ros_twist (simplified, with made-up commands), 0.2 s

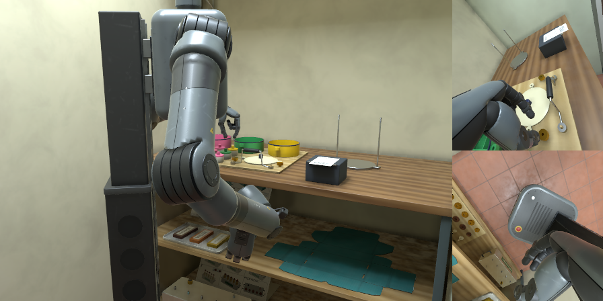R 190 -6 752, 14 92 -36, -29 -31 -91, 35, tips 17 21 124, 26 72 125, 6 73 124, -15 73 121. L 237 539 968, 0 -1 -100, -99 17 -1, 10, tips 17 -28 123, 25 -64 125, 6 -44 75, -13 -40 66. Base. Camera -8 -1023 1244, 14 97 -21, 99 -15 -1

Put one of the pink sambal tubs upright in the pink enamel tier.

right_twist: {linear: {x: 0.000, y: 0.000, z: 0.000}, angular: {x: 0.00, y: 0.00, z: 0.00}}
right_gripper: {position: 0.035}
right_thumb: {thumb_x: 0.000, thumb_y: 0.000, thumb_z: 0.000}
right_index: {index_x: 0.000, index_y: 0.000, index_z: 0.000}
right_middle: {middle_x: 0.000, middle_y: 0.000, middle_z: 0.000}
right_ring: {ring_x: 0.000, ring_y: 0.000, ring_z: 0.000}
left_twist: {linear: {x: -0.149, y: 0.064, z: -0.145}, angular: {x: -0.02, y: 0.02, z: 0.07}}
left_gripper: {position: 0.010}
left_thumb: {thumb_x: 0.000, thumb_y: 0.000, thumb_z: 0.000}
left_index: {index_x: 0.000, index_y: 0.000, index_z: 0.000}
left_middle: {middle_x: 0.000, middle_y: 0.000, middle_z: 0.000}
left_ring: {ring_x: 0.000, ring_y: 0.000, ring_z: 0.000}
cmd_vel: {linear: {x: 0.000, y: 0.000}, angular: {z: 0.00}}
